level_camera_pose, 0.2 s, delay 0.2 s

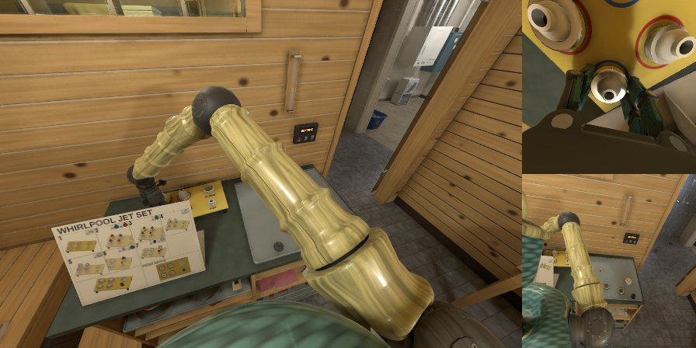R -474 671 523, 0 100 0, 84 0 -55, 56. Base. Head -22 40. Camera 754, 0 64 77, 100 0 0
R381668381500600500584500445056 B500500500 E500500

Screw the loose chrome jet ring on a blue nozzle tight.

R381668381500600500554500416050 E501500
